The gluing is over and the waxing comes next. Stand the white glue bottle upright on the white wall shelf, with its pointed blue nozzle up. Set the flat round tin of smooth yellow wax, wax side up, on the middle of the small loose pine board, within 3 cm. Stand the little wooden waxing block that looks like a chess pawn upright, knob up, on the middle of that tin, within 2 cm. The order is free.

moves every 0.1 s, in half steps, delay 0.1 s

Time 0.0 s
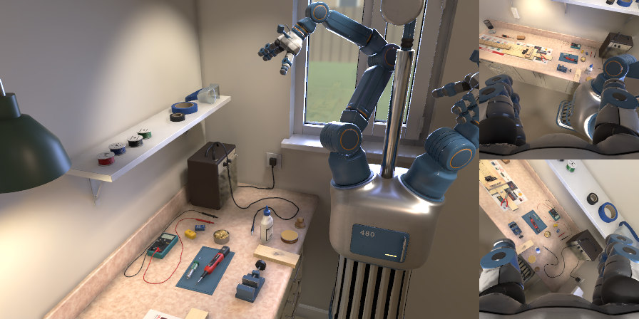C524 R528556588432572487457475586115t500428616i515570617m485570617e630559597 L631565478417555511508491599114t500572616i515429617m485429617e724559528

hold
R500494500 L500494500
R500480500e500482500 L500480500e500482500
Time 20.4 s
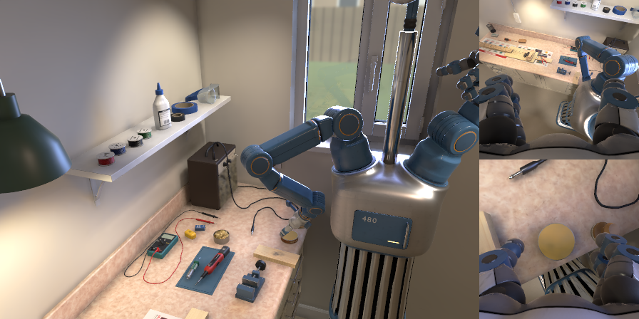C524 R548728579467581548572489568093t500441616i515557618m485557618e509633541 L631551478417555511508491599114t500572616i515429617m485429617e724545528

hold
R497516503t500503500i500498500m500498500
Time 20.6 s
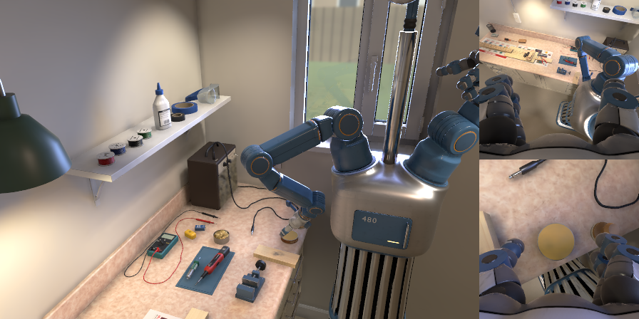C524 R548728579467581548572489568093t500441616i515557618m485557618e509633541 L631551478417555511508491599114t500572616i515429617m485429617e724545528

R494532508t500502500i500499500m500499500
R494542513t500506501i500495501m500496501
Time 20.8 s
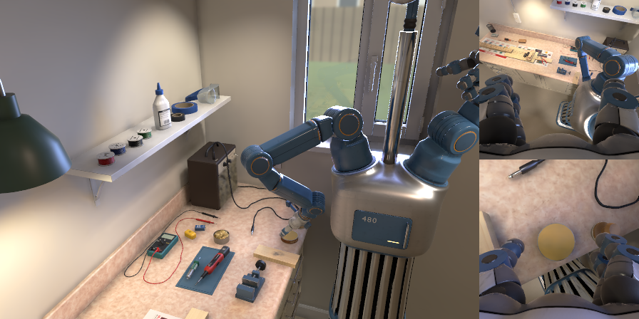C524 R548730580467581548572489568093t500442616i515557618m485557618e510634542 L631551478417555511508491599114t500572616i515429617m485429617e724545528

R494546513t500501500i500499500m499500500
R492540509t500506500i500495500m500496500
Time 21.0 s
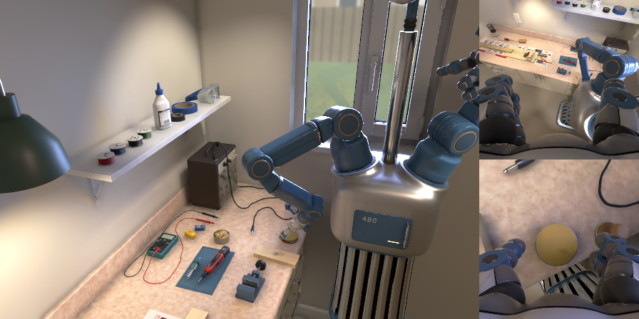C524 R547734581467581548572489568090t500444616i515556618m485556618e511637543 L631551478417555511508491599114t500572616i515429617m485429617e724545528

R496526506t500499499i500500499m500500499
R499512503t500503500i500498500m500498500
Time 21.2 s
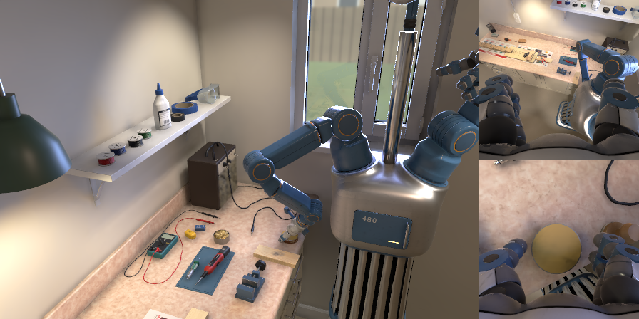C524 R547739582467581548572489568087t500445616i515554618m485555618e512640544 L631551478417555511508491599114t500572616i515429617m485429617e724545528

Rt500497500i500502500m500501500
Rt500498500
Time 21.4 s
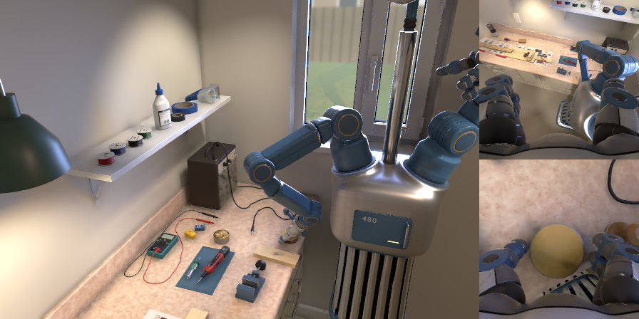C524 R546741582467581548572489568085t500446616i515553617m485554618e512641544 L631551478417555511508491599114t500572616i515429617m485429617e724545528

Rt500503500i500497500m500498500
Rt500509500i500491500m500492500
Rt500512500i500489500m500489500
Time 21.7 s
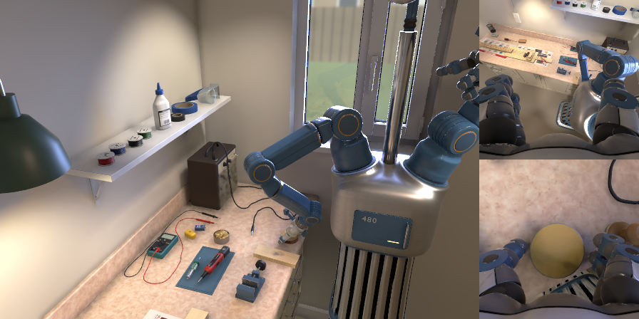C524 R546741582467581548572489568085t500446616i515553618m485554618e512641544 L631551478417555511508491599114t500572616i515429617m485429617e724545528

Rt500511500i500488500m500489500
Rt500498500i500488500m500489500
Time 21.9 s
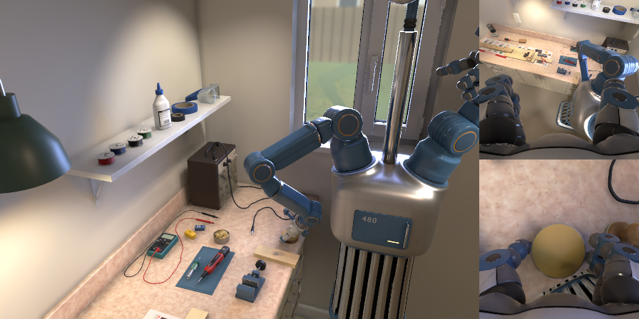C524 R546741582467581548572489568071t500453616i515546618m485548618e512641544 L631551478417555511508491599114t500572616i515429617m485429617e724545528

Ri500488500m500501500
Rt500501500i500497500m500500499
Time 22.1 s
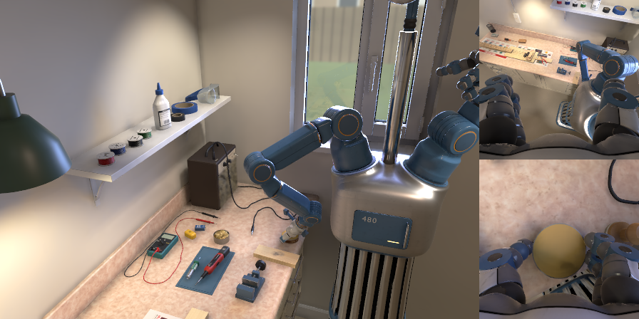C524 R546741582467581548572489568068t500453616i515540618m485546618e512641544 L631551478417555511508491599114t500572616i515429617m485429617e724545528

Rt500509499i500500499m500499499
Rt500514498i500498499m500493499
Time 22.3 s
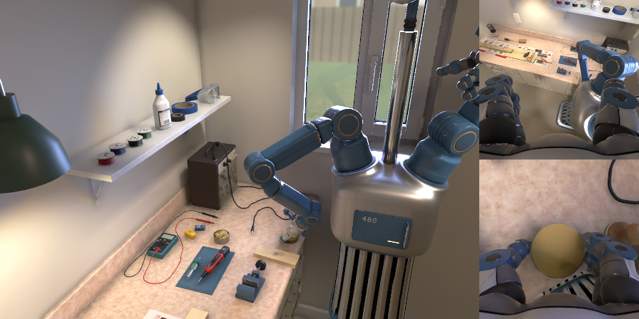C524 R546741582467581548572489568067t500452616i515537618m485546618e512641544 L631551478417555511508491599114t500572616i515429617m485429617e724545528

Rt500515497i500494498m500489499
hold
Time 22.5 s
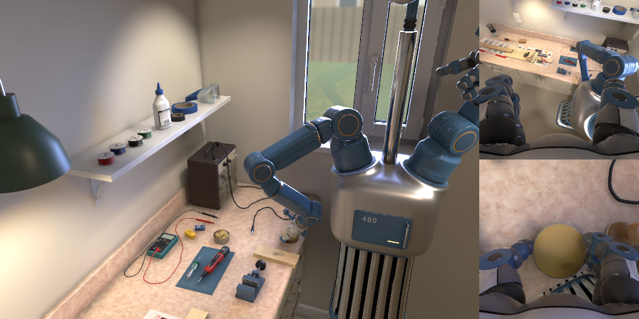C524 R546741582467581548572489568064t500456616i516538617m484547617e512641544 L630551478417555511508491599114t500572616i515429617m485429617e724545528

Rt500513498i499490498m501485499
Rt500513498i499494499m502484498
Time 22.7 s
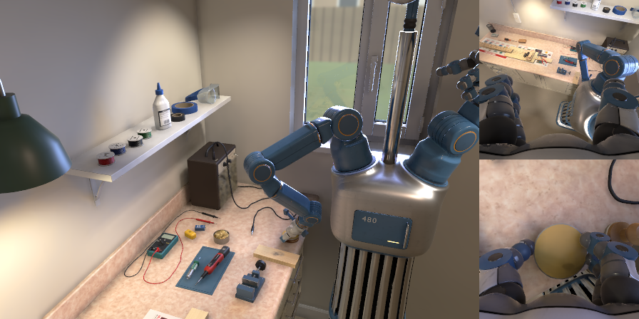C524 R546741582467581548572489568061t500457615i516534616m484547617e512641544 L631551478417555511508491599114t500572616i515429617m485429617e724545528

Ri500496499m502483498
Rt500513498m502482498
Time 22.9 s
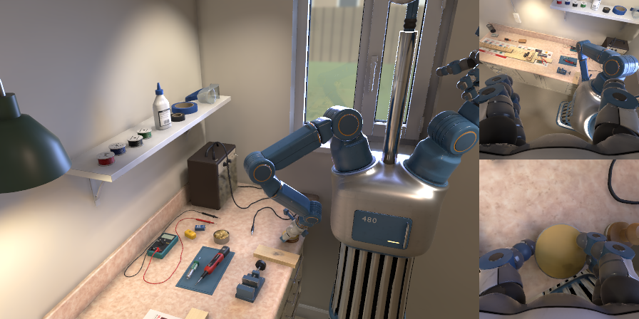C524 R546741582467581548572489568058t500458615i515530616m484548617e512641544 L631551478417555511508491599114t500572616i515429617m485429617e724545528

R500498500
R499484498500496500500
R496466495500490500500
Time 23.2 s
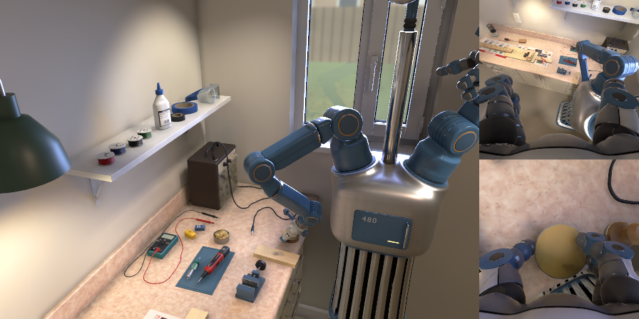C524 R546741582467581548572488568058t500459616i515529615m483548617e512641544 L631551478417555511508491599114t500572616i515429617m485429617e724545528

R490446484500480500500
R483436470500472500500
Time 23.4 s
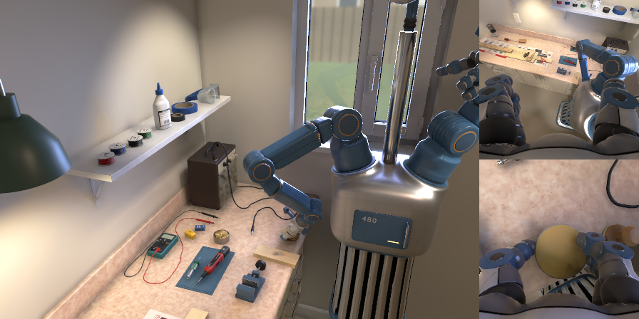C524 R546737582466581547570488571057t500459616i515529615m483548618e511639543 L631551478417555511508491599114t500572616i515429617m485429617e724545528

R476448453500468500500
R469468441500466500500t500511497m504481497
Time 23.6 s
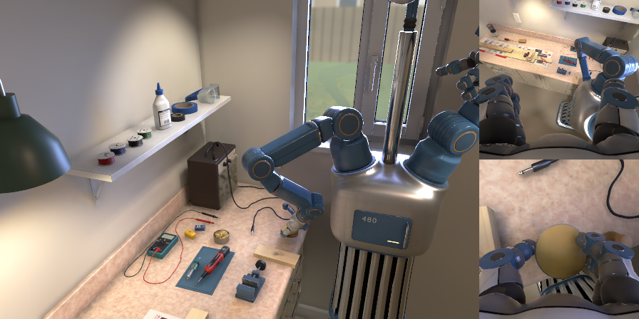C524 R544730579461582543562489578057t500459616i516529615m483548618e510634539 L631551478417555511508491599114t500572616i515429617m485429617e724545528

R467484433500464500500
R464494432501464502500
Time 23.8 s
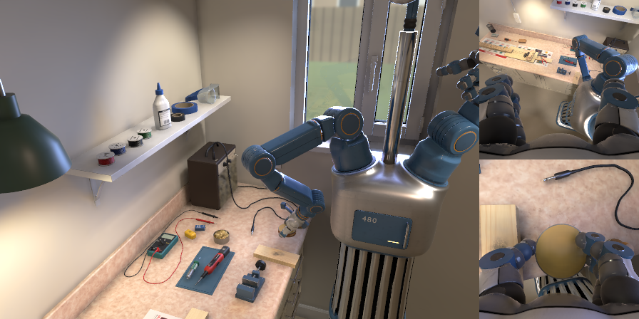C524 R541726572456582537551488585057t500459616i516529615m483548618e511629533 L631551478417555511508491599114t500572616i515429617m485429617e724545528

R465500434501466502500
R467504439500470500500
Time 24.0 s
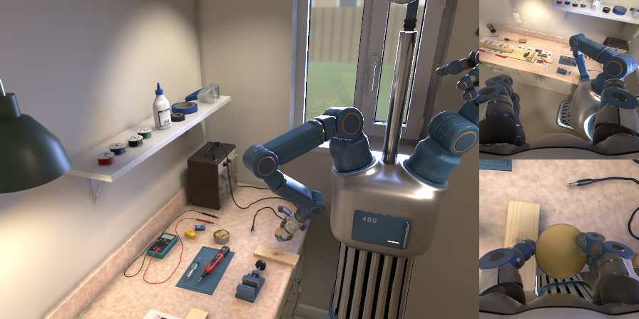C524 R537725564451581531538488592057t500459616i516529615m483548618e513627527 L631551478417555511508491599114t500572616i515429617m485429617e724545528

R472514448500476500500
R478524459498482501500
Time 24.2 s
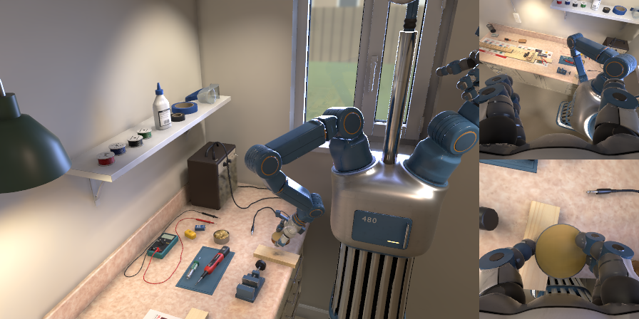C524 R533726557447581525527488596057t500459615i516529615m483548618e515624523 L631551478417555511508491599114t500572616i515429617m485429617e724545528

R487524475498488501500
R494518487500492500500
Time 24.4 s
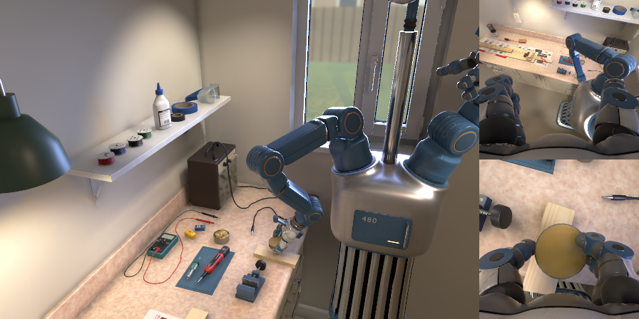C524 R531729552445581521520489597057t500459615i516529615m483548618e516625520 L631551478417555511508491599114t500572616i515429617m485429617e724545528

R498510494
hold
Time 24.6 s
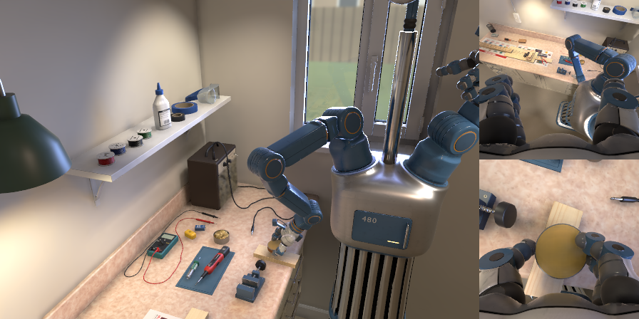C524 R530731551445581519517489598057t500459615i516529615m483548618e517626520 L630551478417555511508491599114t500572616i515429617m485429617e724545528

R500500500t500511498m505482497
hold
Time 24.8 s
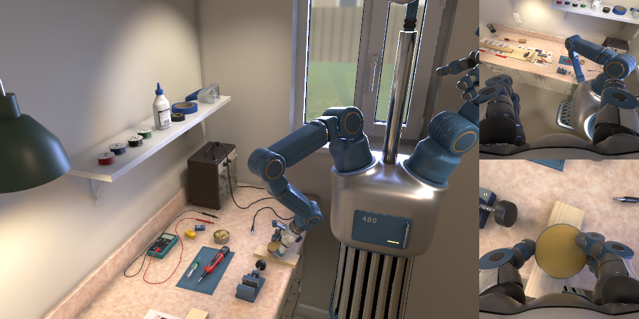C524 R530731551445581519517489598057t500459615i516529615m483548618e517626520 L631551478417555511508491599114t500572616i515429617m485429617e724545528

hold
R502510499
